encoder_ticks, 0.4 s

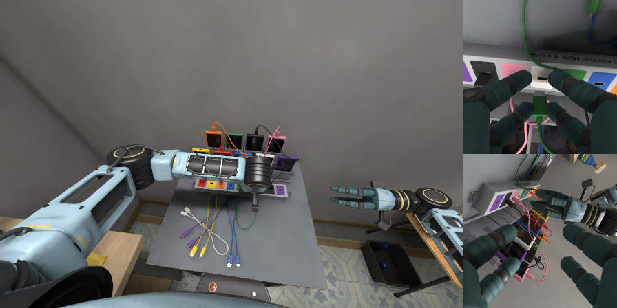R joints -1 54 1 80 132 -92 -134, 411 -312 149, 9 97 -21, -58 22 78, 41, tips 19 -29 131, 19 29 131, -19 29 131, -19 -29 131. L joints 70 14 -91 103 49 -87 4, 438 -34 93, 35 -2 -94, -7 100 -5, 14, tips 19 15 131, 19 -15 131, -19 -13 133, -19 13 133. Torso joints 741. Base. Camera 131 7 620, 66 9 -75, 13 -99 0
2035,2660,2054,2957,3551,1004,524,41,19,-29,131,19,29,131,-19,29,131,-19,-29,131,2844,2211,1016,3218,2608,1057,2097,14,19,15,131,19,-15,131,-19,-13,133,-19,13,133,741,0,0,2048

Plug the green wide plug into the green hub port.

2036,2660,2054,2954,3551,1002,522,41,19,-29,131,19,29,131,-19,29,131,-19,-29,131,2837,2290,993,3241,2603,1088,2022,14,19,15,131,19,-15,131,-19,5,126,-19,-6,125,741,0,0,2048
